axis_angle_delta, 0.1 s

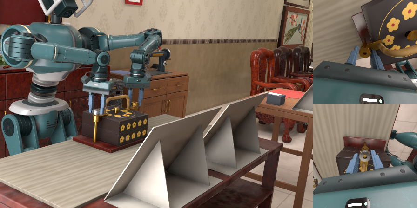R 420 -129 1001, 0 0 -100, -95 -30 0, 36. L 421 121 997, -1 0 -100, -56 -83 1, 36. Base. Camera 1483 -1350 1406, -53 82 -22, 83 56 9

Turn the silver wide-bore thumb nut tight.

right position: 0.0 0.0 0.0; rotation: 0.00 0.00 1.00 28.2
left position: 0.0 0.0 0.1; rotation: 0.01 0.00 1.00 28.3
base: 0.0 0.0 0.0
